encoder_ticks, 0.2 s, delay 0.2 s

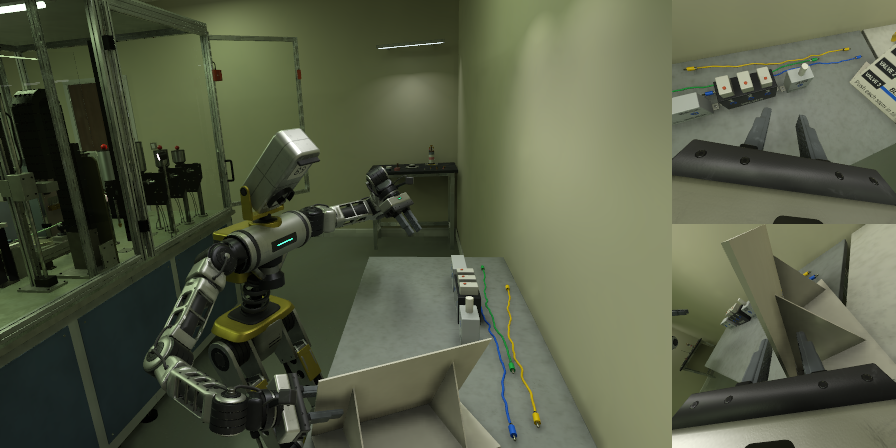R joints 29 58 -12 68 -54 76 -46, 521 -376 136, 47 83 -29, 66 -56 -50, 36. L joints 82 69 -43 128 -99 96 46, 421 268 301, 63 -9 -77, -14 -99 0, 36. Torso joints 402. Base. Camera 955 -967 704, -54 80 -27, 84 54 -7
2379,2704,1912,2823,1437,2911,1526,36,2976,2833,1558,3504,926,3143,2567,36,402,0,0,2048

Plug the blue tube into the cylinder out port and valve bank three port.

2356,2736,1939,2793,1467,2955,1499,36,2976,2834,1558,3504,926,3142,2567,36,402,0,0,2048
